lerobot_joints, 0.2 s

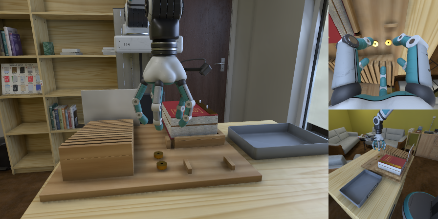R joints -6 59 72 0 49 62, 715 67 145, 0 0 -100, 56 -83 0, 80, tips 0 -49 146, 46 -15 147, 28 39 147, -28 39 147, -46 -15 147. Torso joints 866. Base. Camera 1215 17 303, -96 10 -26, 10 99 -1
{"j1.pos": -5.9, "j2.pos": 59.0, "j3.pos": 71.6, "j4.pos": -0.2, "j5.pos": 49.1, "j6.pos": 61.9, "grip.pos": 51, "thumb_x.pos": 0.0, "thumb_y.pos": -48.6, "thumb_z.pos": 146.5, "index_x.pos": 46.0, "index_y.pos": -15.2, "index_z.pos": 146.5, "middle_x.pos": 28.1, "middle_y.pos": 38.9, "middle_z.pos": 146.8, "ring_x.pos": -28.2, "ring_y.pos": 38.9, "ring_z.pos": 146.9, "little_x.pos": -45.8, "little_y.pos": -14.9, "little_z.pos": 146.8, "t1.pos": 866.5, "forward.pos": 0.0, "left.pos": 0.0, "turn_left.pos": 0.0}

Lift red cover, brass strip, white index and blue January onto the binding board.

{"j1.pos": -8.3, "j2.pos": 52.2, "j3.pos": 83.6, "j4.pos": -0.3, "j5.pos": 43.9, "j6.pos": 71.5, "grip.pos": 64, "thumb_x.pos": 0.0, "thumb_y.pos": -60.1, "thumb_z.pos": 146.5, "index_x.pos": 57.0, "index_y.pos": -18.6, "index_z.pos": 146.5, "middle_x.pos": 35.1, "middle_y.pos": 49.0, "middle_z.pos": 146.8, "ring_x.pos": -35.2, "ring_y.pos": 48.9, "ring_z.pos": 146.9, "little_x.pos": -56.8, "little_y.pos": -18.9, "little_z.pos": 146.8, "t1.pos": 866.4, "forward.pos": 0.0, "left.pos": 0.1, "turn_left.pos": 0.0}
